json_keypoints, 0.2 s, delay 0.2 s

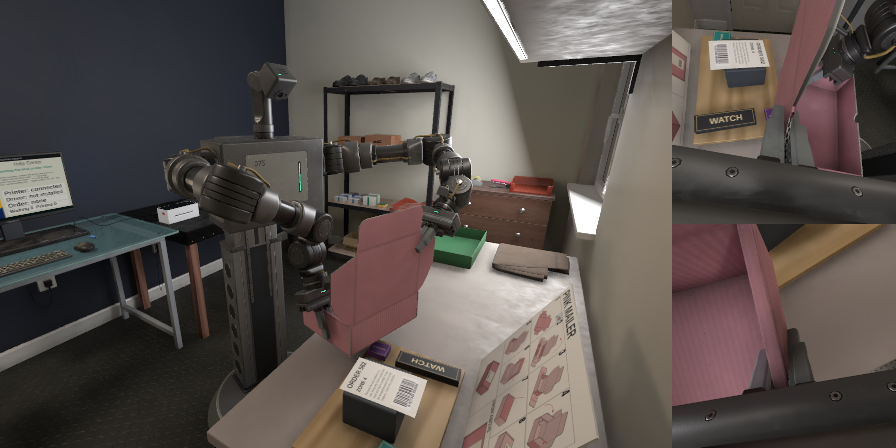R 499 -83 853, 41 1 -91, 4 -100 1, 9. L 569 155 1047, 3 -82 -58, -100 -4 1, 3. Base. Camera 1075 -521 1374, -74 59 -31, 62 78 0
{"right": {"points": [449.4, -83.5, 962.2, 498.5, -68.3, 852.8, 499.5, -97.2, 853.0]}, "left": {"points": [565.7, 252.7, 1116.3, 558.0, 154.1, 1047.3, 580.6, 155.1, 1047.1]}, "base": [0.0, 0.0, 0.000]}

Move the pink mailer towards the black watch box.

{"right": {"points": [449.0, -82.8, 964.3, 499.1, -70.6, 855.6, 500.1, -90.6, 855.6]}, "left": {"points": [564.5, 251.2, 1116.4, 558.1, 152.7, 1047.3, 578.4, 153.7, 1047.1]}, "base": [-0.1, 0.0, 0.241]}
